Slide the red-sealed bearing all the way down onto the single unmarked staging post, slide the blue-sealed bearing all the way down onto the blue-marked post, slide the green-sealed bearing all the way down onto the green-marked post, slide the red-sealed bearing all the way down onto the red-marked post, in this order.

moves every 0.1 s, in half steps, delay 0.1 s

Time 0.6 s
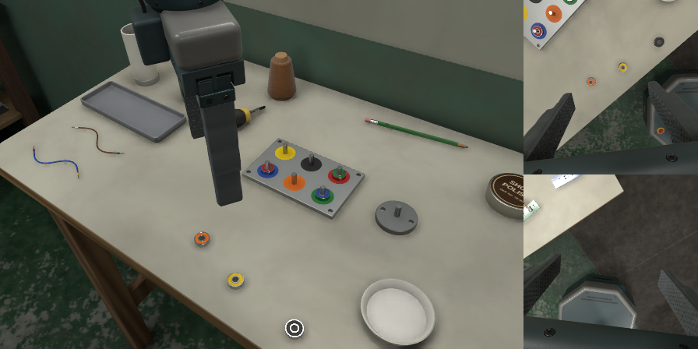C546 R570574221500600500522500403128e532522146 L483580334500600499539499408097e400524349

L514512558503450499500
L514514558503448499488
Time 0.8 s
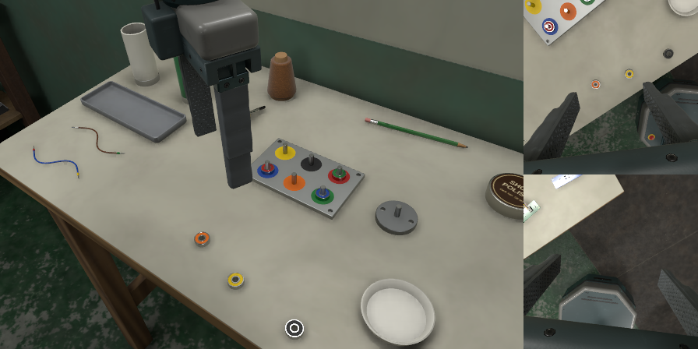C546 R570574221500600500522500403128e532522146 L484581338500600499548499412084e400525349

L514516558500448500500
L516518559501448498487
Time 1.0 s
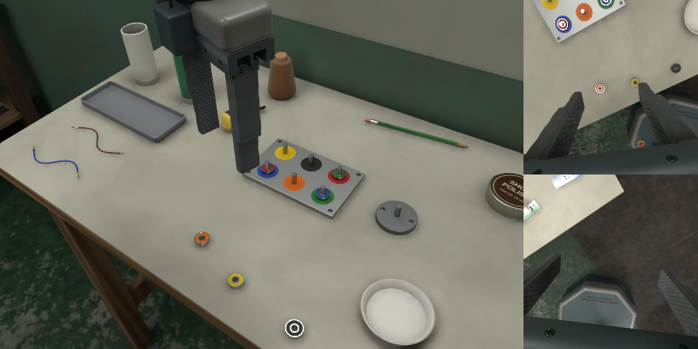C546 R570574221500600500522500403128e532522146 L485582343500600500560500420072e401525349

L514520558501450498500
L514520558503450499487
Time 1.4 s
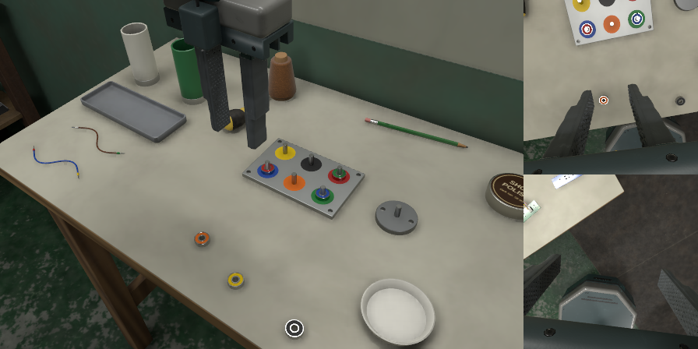C546 R570574221500600500522500403128e532522146 L488586352500600500580500440046e402525349

R498498496 L513528552500450500500e523494498
L513532552501448498500
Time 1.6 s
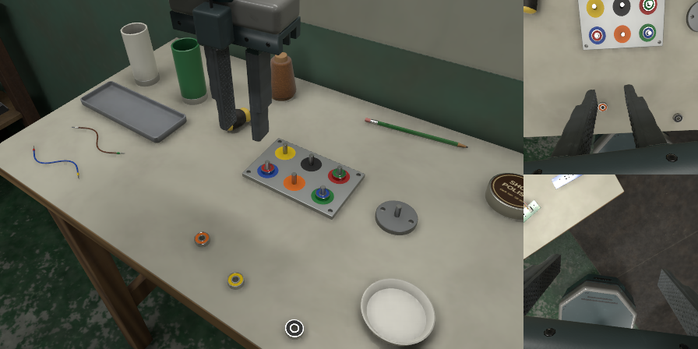C546 R570574221500600500522500403128e532522146 L489588357500600500588500452036e404525349

L513536549501448498500
L512538547503450499500
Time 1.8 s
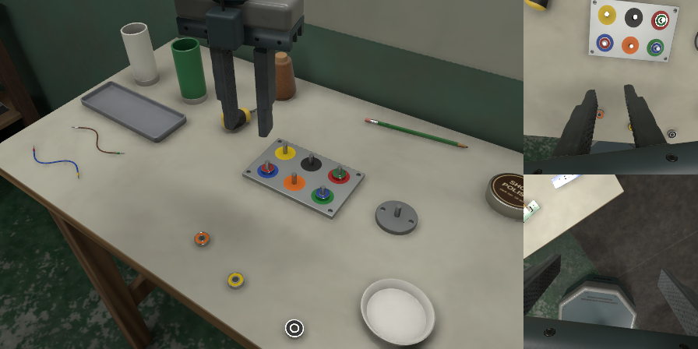C546 R570574221500600500522500403128e532522146 L491592362500600499595500468036e406525349

L510540543503450499500
L509546540503450499500
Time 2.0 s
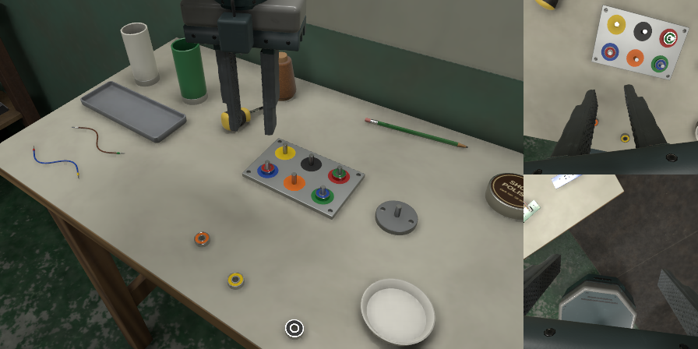C546 R570574221500600500522500403128e532522146 L491594365500600500598500478036e407525349

L508548534501448498500
L507552529501448498500
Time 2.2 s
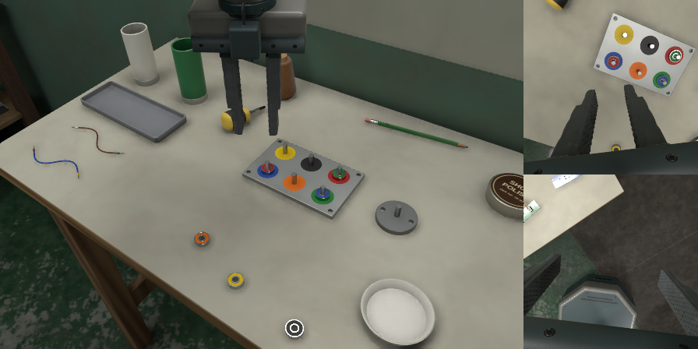C546 R570574221500600500522500403128e532522146 L492598368500600500600500492036e409526349

L506554521501452498500
L503552514500454500500
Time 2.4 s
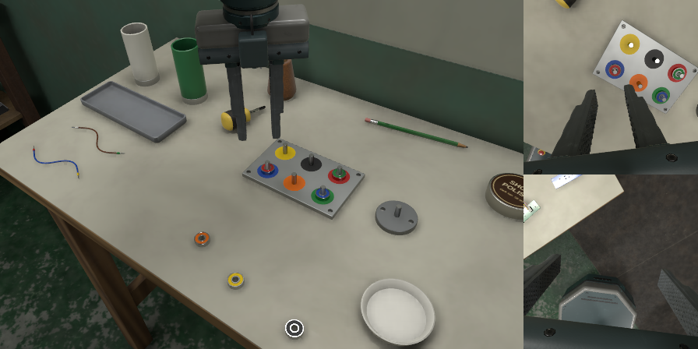C546 R570574221500600500522500403128e532522146 L493603371500600500600500507036e410527349

L501546510500462500500
L499536504501468498500
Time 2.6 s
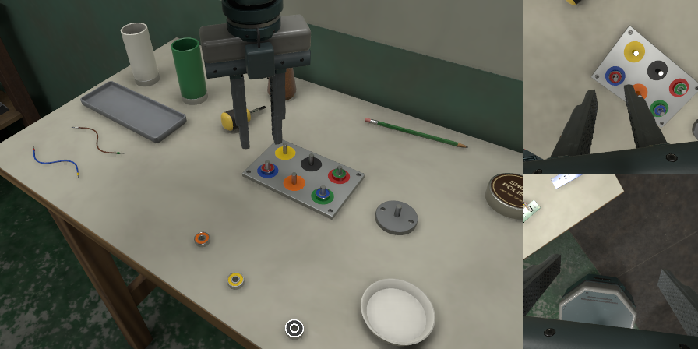C546 R570574221500600500522500403128e532522146 L493607372500600500598500519036e411528349

L499524502501478498500e513500499
hold
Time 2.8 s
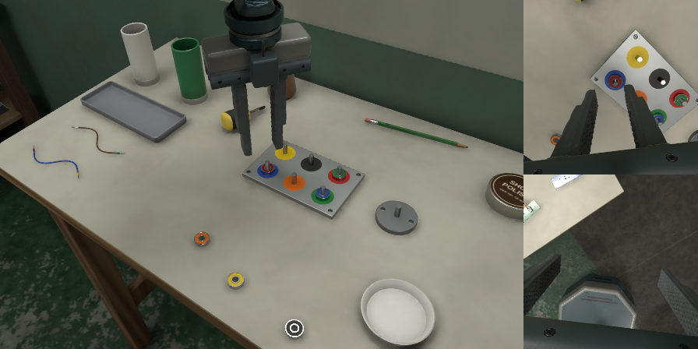C546 R570574221500600500522500403128e532522146 L493610373500600500596500527036e412529349

hold
hold
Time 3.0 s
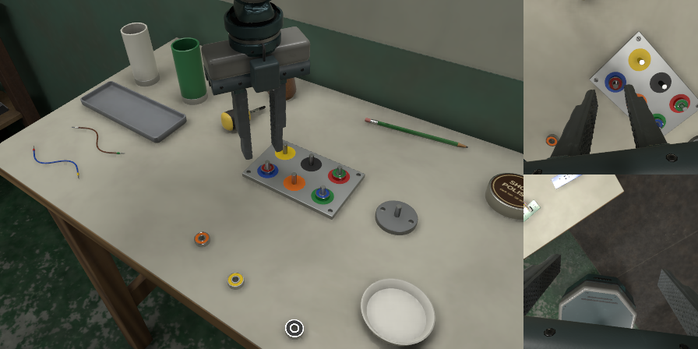C546 R570574221500600500522500403128e532522146 L493611373500600500595500531036e412528349

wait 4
L496494495
hold
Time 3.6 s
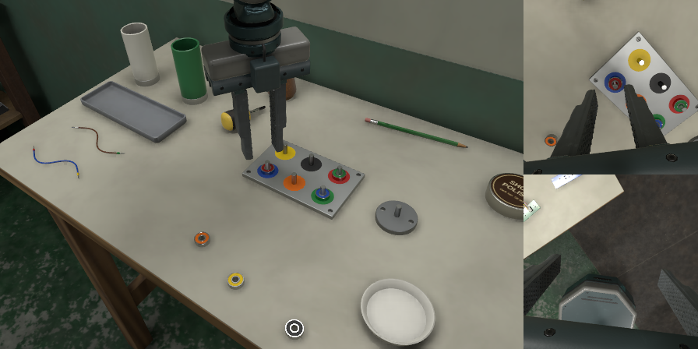C546 R570574221500600500522500403128e532522146 L493611373500600500595500531036e412528349

L496494495
hold
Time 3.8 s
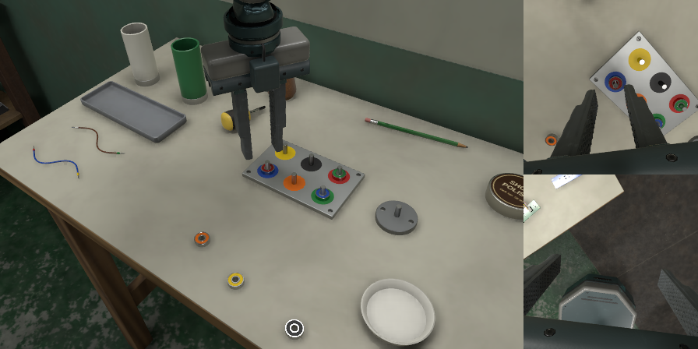C546 R570574221500600500522500403128e532522146 L493611373500600500595500531036e412528349

hold
hold
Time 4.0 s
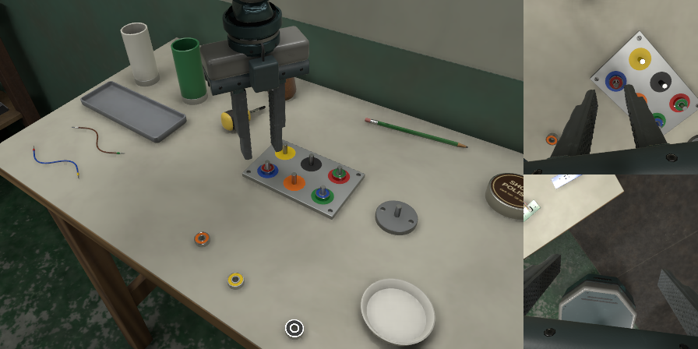C546 R570574221500600500522500403128e532522146 L493611372500600500595500531036e412528349

L505518503
L511536509
L511548509
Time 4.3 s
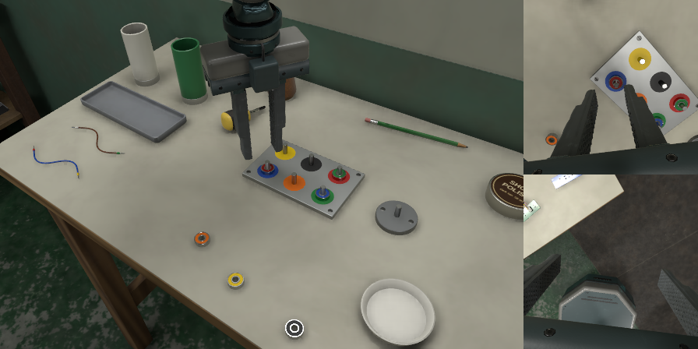C546 R570574221500600500522500403128e532522146 L493612373500600500595500531036e412528349

L507546504
L503536499
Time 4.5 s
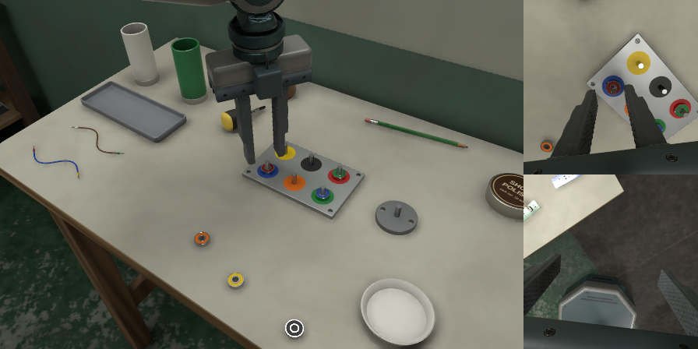C546 R570574221500600500522500403128e532522146 L494616374500600500595500531036e415529349

L499528497
L499518497
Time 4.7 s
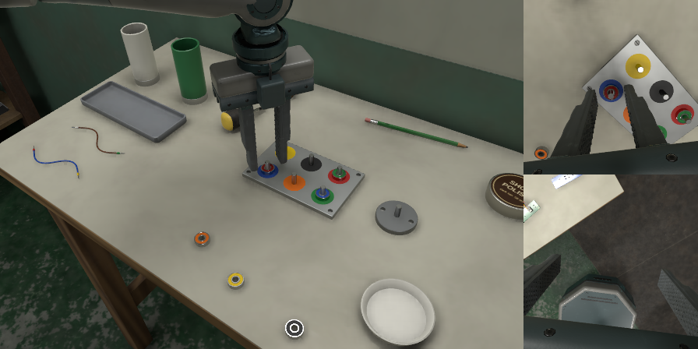C546 R570574221500600500522500403128e532522146 L495620374500600500595500531036e416531349

L498512499
hold
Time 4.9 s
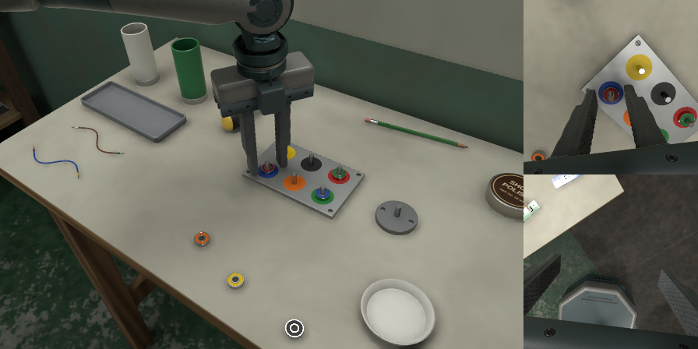C546 R570574221500600500522500403128e532522146 L495621374500600500595500531036e416531349

hold
hold
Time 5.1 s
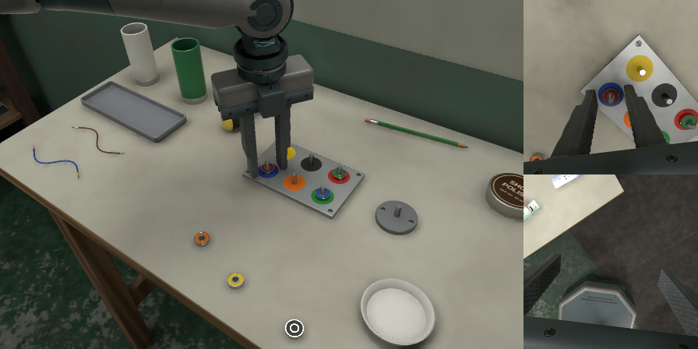C546 R570574221500600500522500403128e532522146 L495622374500600500595500531036e416531349

hold
L498496496500500500464
hold
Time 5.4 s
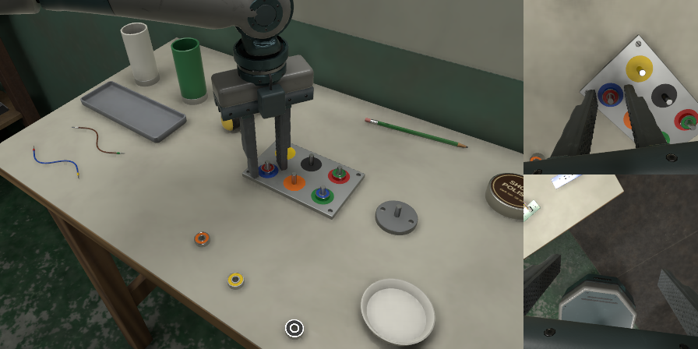C546 R570574221500600500522500403128e532522146 L495622374500600500595500531036e416531349

hold
hold
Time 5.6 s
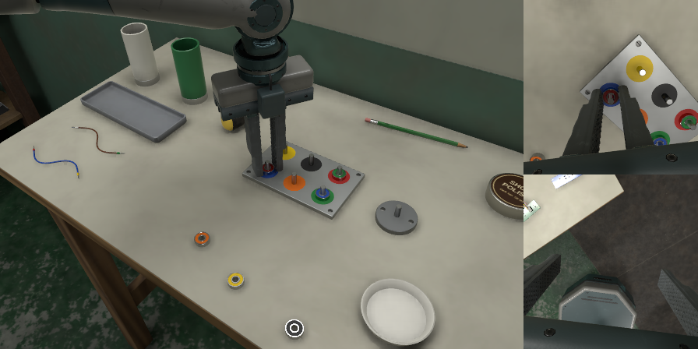C546 R570574221500600500522500403128e532522146 L495622374500600500595500531021e416531349

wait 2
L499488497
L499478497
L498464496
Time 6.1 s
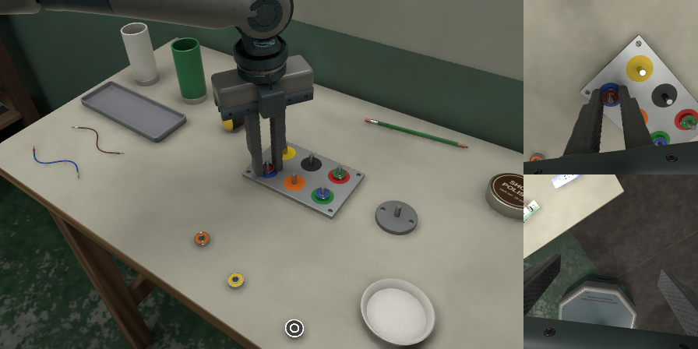C546 R570574221500600500522500403128e532522146 L495622374500600500595500531021e416531349

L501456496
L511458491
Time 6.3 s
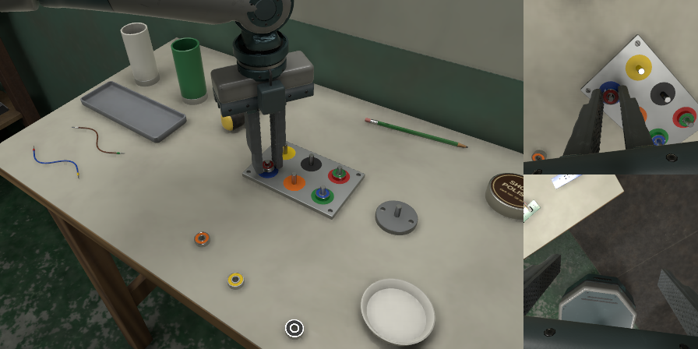C546 R570574221500600500522500403128e532522146 L495620374500600500595500531021e416531349

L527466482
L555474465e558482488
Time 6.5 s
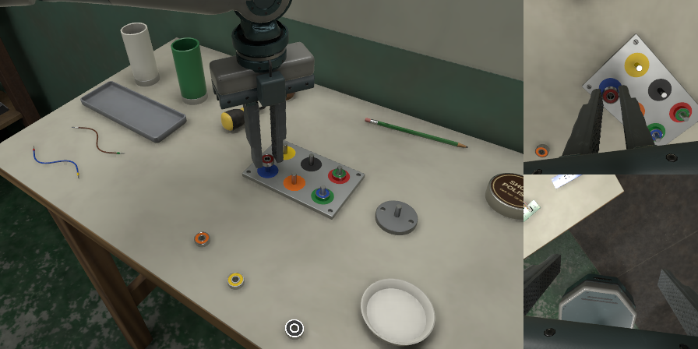C546 R570574221500600500522500403128e532522145 L496616373500600500595500531022e416529349

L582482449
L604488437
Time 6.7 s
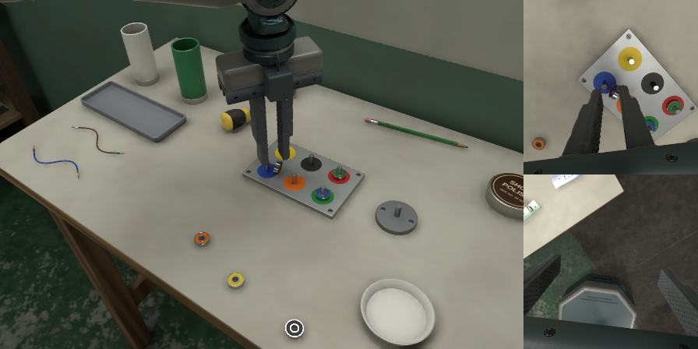C546 R570574221500600500522500403128e532522146 L499615372500600500595500531013e418529348

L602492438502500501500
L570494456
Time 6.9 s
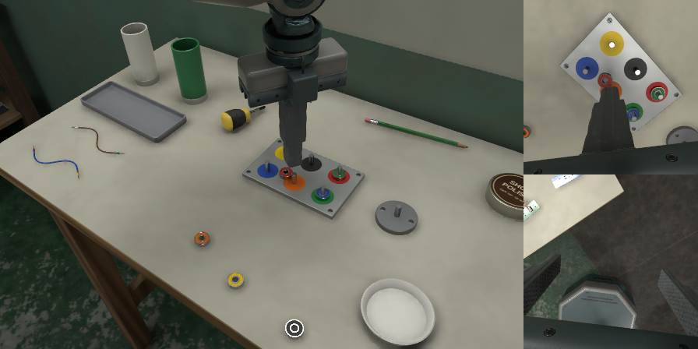C546 R570574221500600500522500403128e532522146 L507614367500600500595500531000e426527347

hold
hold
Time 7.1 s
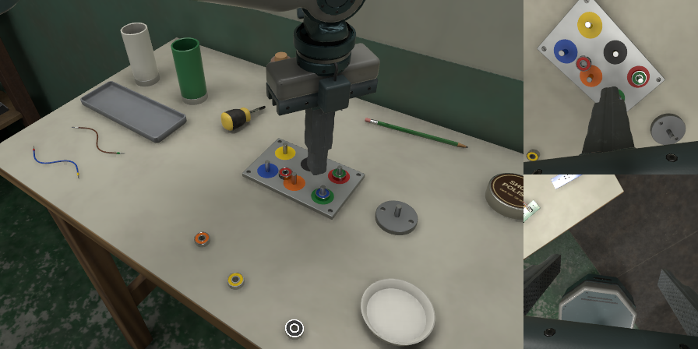C546 R570574221500600500522500403128e532522146 L514613363499600500595501531000e433527345

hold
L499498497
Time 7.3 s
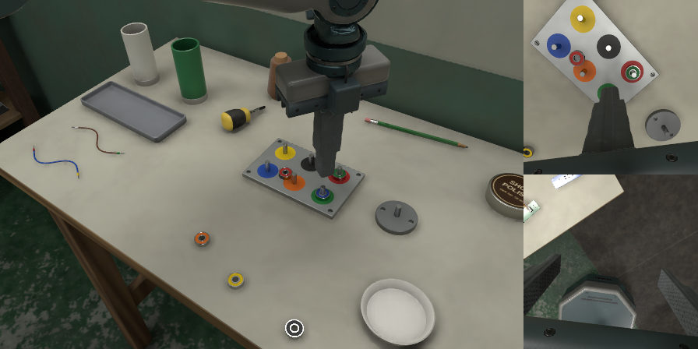C546 R570574221500600500522500403128e532522146 L516613362499600500595500531000e434526344

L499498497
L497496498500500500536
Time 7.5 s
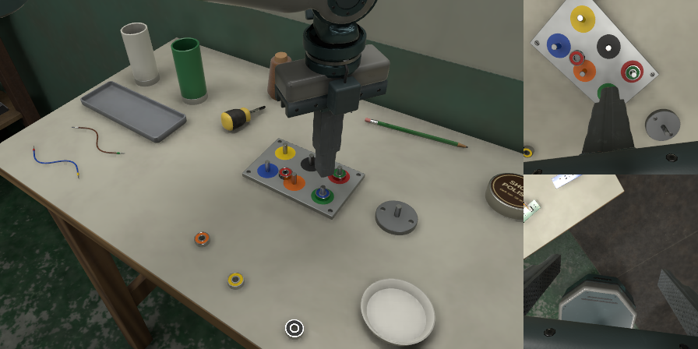C546 R570574221500600500522500403128e532522146 L516613362500600500595500531000e434527344

L491488503500498500500
L480484508500494500500
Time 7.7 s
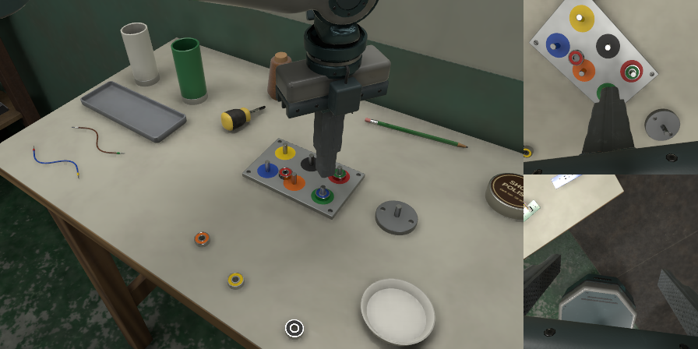C546 R570574221500600500522500403128e532522146 L516613362500600500595500531003e434527344

L463488519500488500500
L451496527500482500500
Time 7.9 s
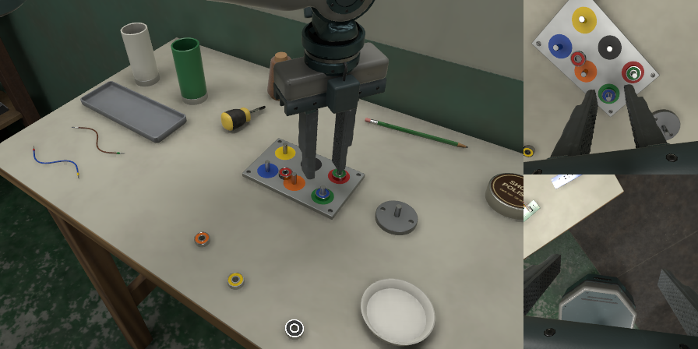C546 R570574221500600500522500403128e532522146 L514612363500600500595500533036e432526345

L441506535500478500500
L440514537500478500500
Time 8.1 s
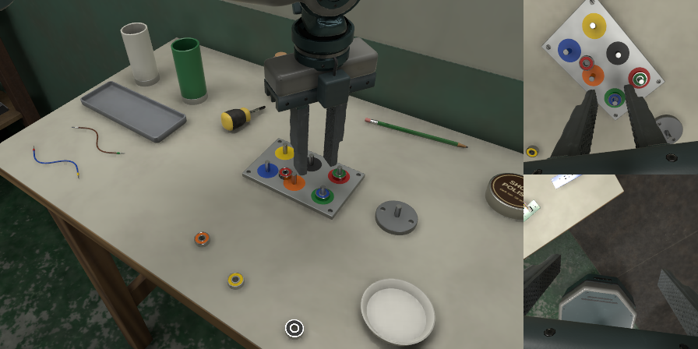C546 R570574221500600500522500403128e532522146 L511612365500600500593500536036e430527345

L450520529500482500500
L463526519500488500500
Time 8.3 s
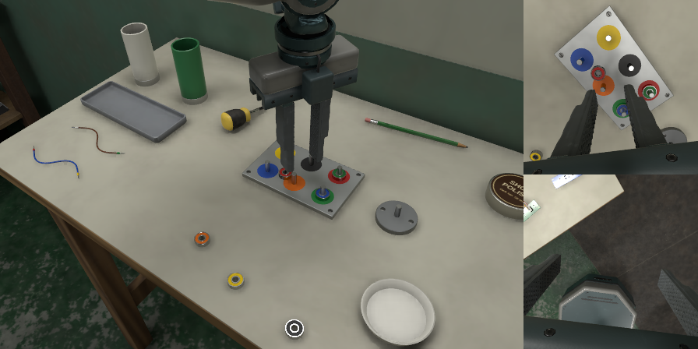C546 R570574221500600500522500403128e532522146 L505614369500600500590500543036e424528347

L479532510
L488536504
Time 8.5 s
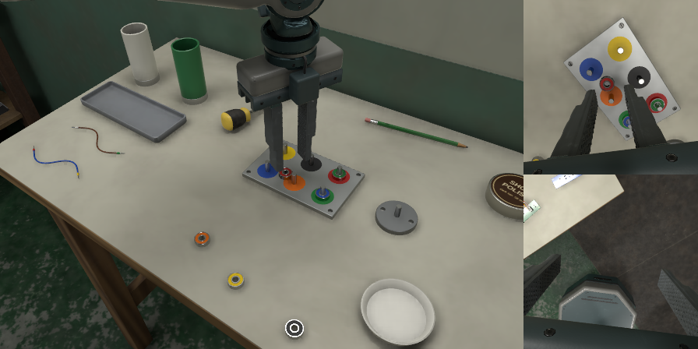C546 R570574221500600500522500403128e532522146 L503615370500600500589500546036e423529347

L494532501
L497526498
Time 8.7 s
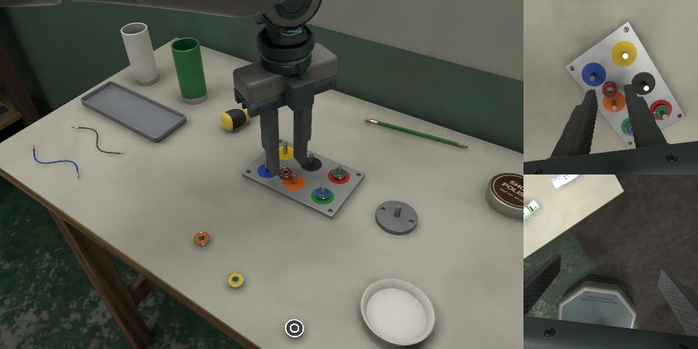C546 R570574221500600500522500403128e532522146 L502618371499600500589501546036e423530347

L497518498
L497510498
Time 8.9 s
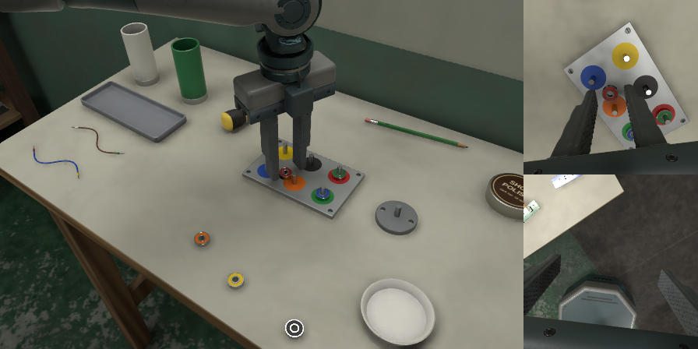C546 R570574221500600500522500403128e532522146 L502621371499600500589501546036e423531347

L499504497
hold
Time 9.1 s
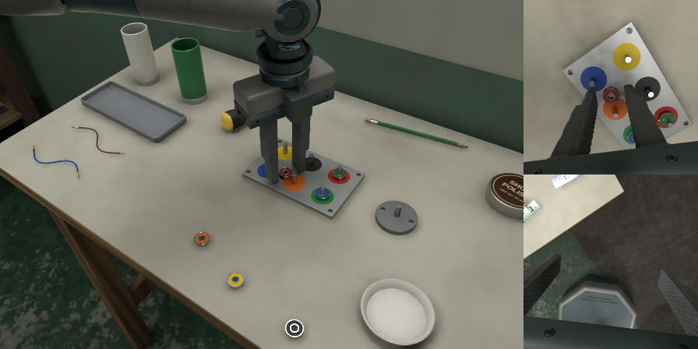C546 R570574221500600500522500403128e532522146 L502622371499600500589501547036e423531347

L499498497
hold
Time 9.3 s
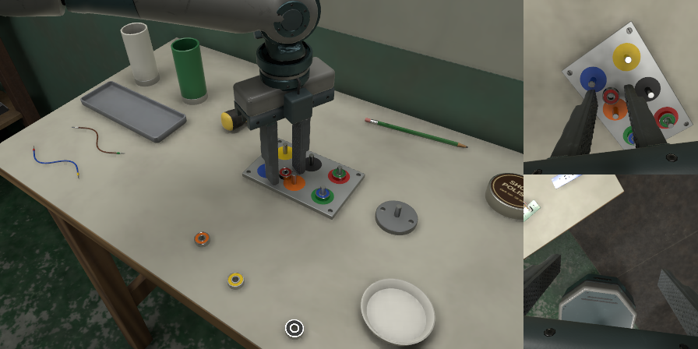C546 R570574221500600500522500403128e532522146 L502623371500600500589500546036e423531347

hold
L498496499501498498464
hold
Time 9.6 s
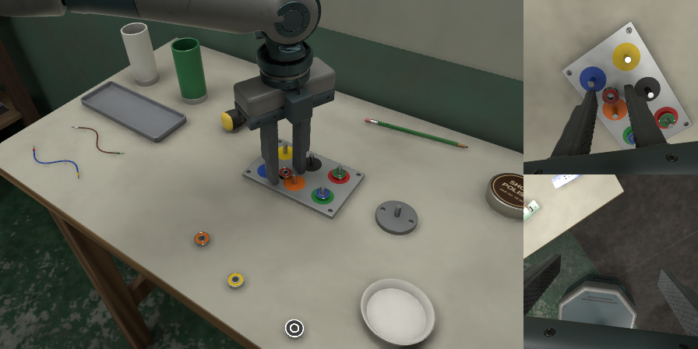C546 R570574221500600500522500403128e532522146 L502623371500600500588500547031e423531347

hold
L498496496500500500500
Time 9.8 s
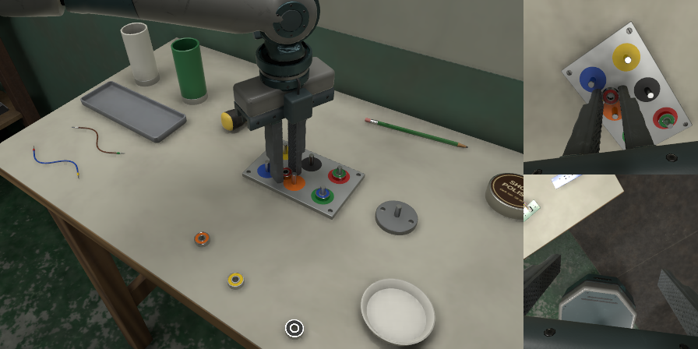C546 R570574221500600500522500403128e532522146 L502623371500600500588500547021e423531347

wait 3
L498488499
L498478499e511488498
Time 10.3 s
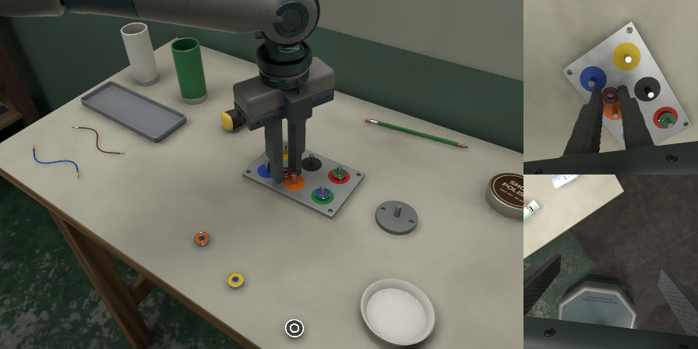C546 R570574221500600500522500403128e532522146 L502623371500600500588500547021e423531347

L498464499
L501454496
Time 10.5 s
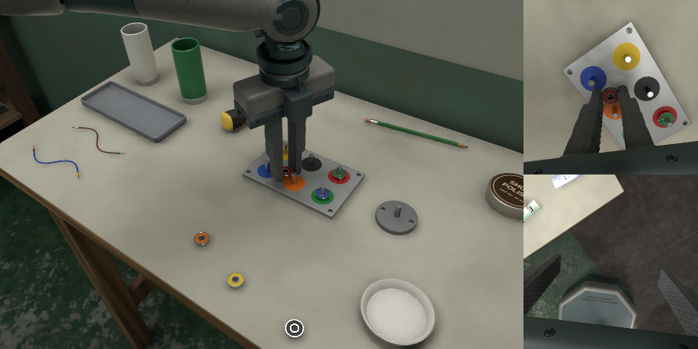C546 R570574221500600500522500403128e532522146 L502622371500600500588500547021e423531347

L508456491
L521464483
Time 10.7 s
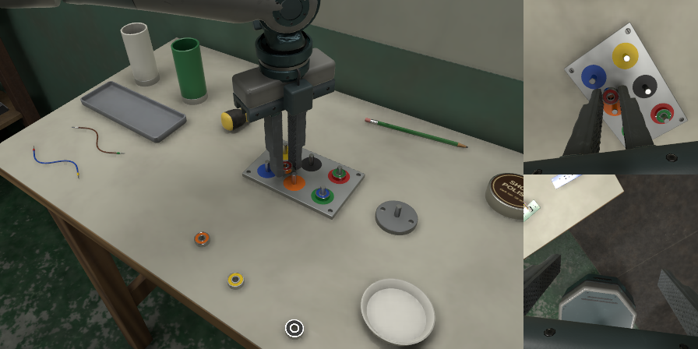C546 R570574221500600500522500403128e532522146 L502618371500600500588500547021e422529348

L547476469
L570482456
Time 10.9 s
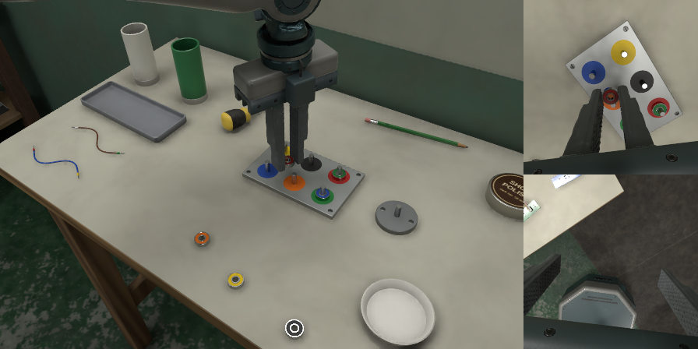C546 R570574221500600500522500403128e532522146 L503615370500600500588500547021e423528347

L588488443
L600492437
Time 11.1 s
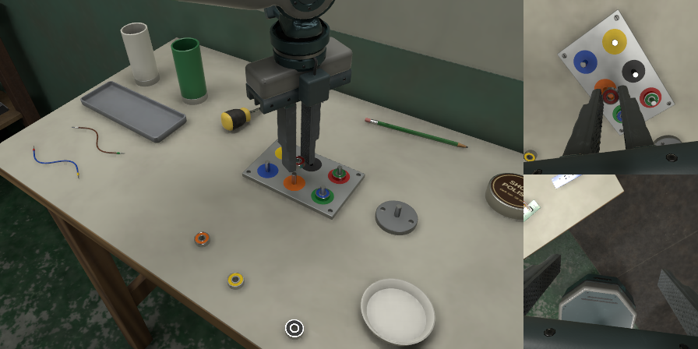C546 R570574221500600500522500403128e532522146 L508614367500600500588500547021e427527346

L605496433
L605498433e610498453
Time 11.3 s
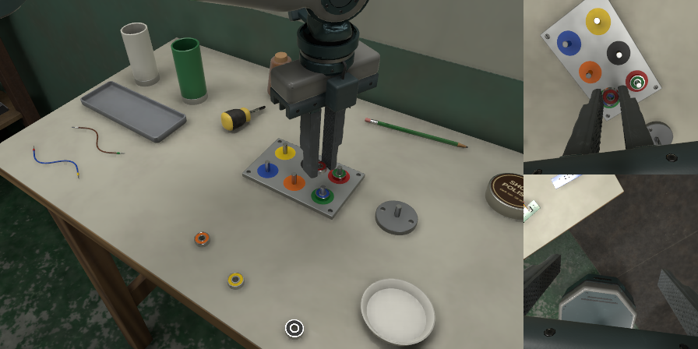C546 R570574221500600500522500403128e532522146 L516613363500600500588500547021e435527344

L603500436
L596502439
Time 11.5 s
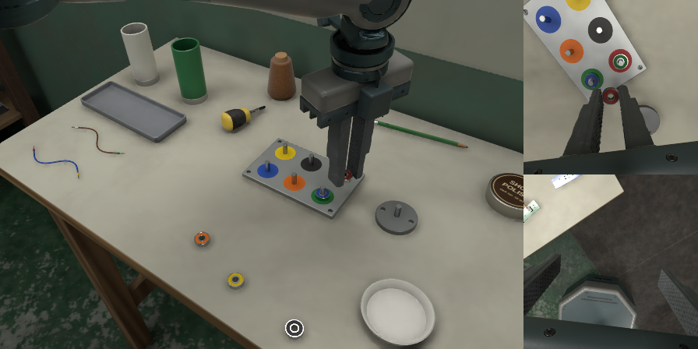C546 R570574221500600500522500403128e532522146 L525614358499600500588501547021e443527341

L577508450
R497498498 L556512463
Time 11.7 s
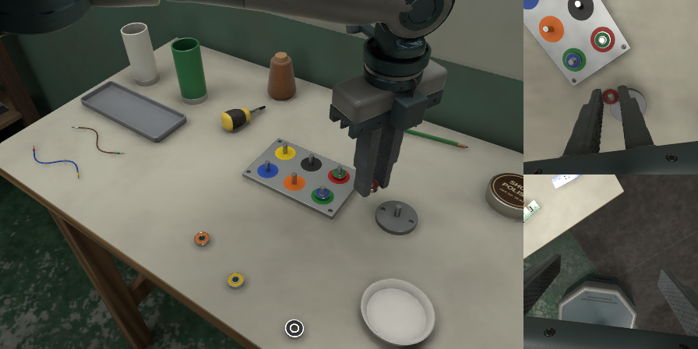C546 R570574221500600500522500403128e532522146 L535614352499600500588501547021e454527335

L532512478
L515510488
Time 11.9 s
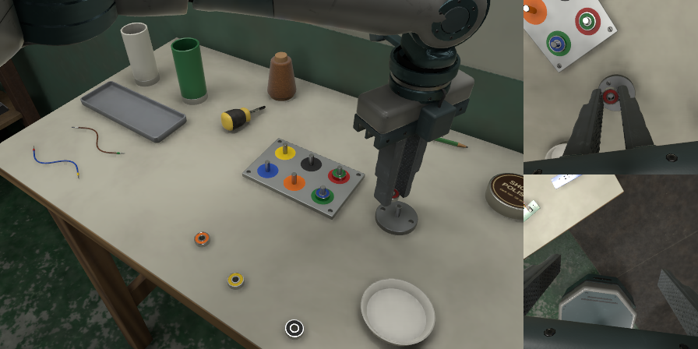C546 R570574221500600500522500403128e532522146 L539615349499600500588501547021e458528333

hold
hold
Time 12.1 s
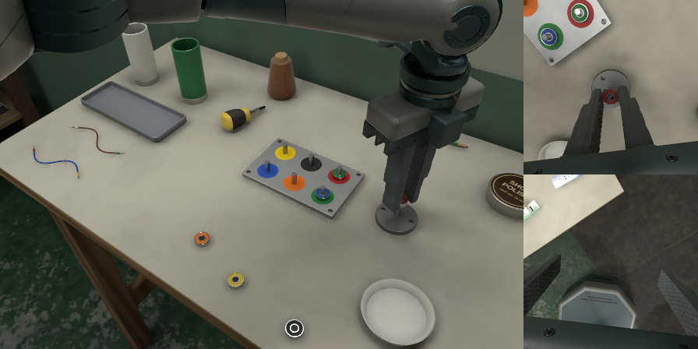C546 R570574221500600500522500403128e532522146 L540616349500600500588500547021e458529333

hold
L498498496
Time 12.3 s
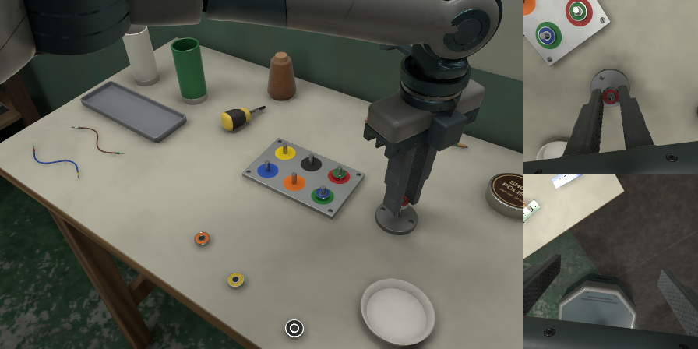C546 R570574221500600500522500403128e532522146 L540617349500600500588500547021e458529333

hold
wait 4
L496496499
